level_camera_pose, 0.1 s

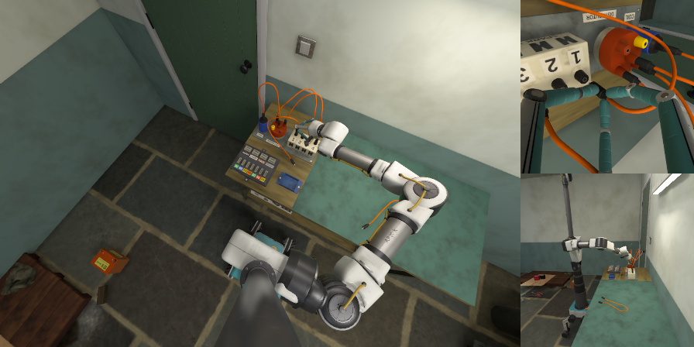R 199 912 620, -36 72 59, -27 -69 68, 12, tips 0 -20 199, 8 0 195, -8 0 195. Base. Camera 1068, 0 93 36, 100 0 0
R550728405464572559473431568012t500500500i500500500m500500500 B500500500

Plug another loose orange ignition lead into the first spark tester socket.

Rt500501500i483497494m516497494
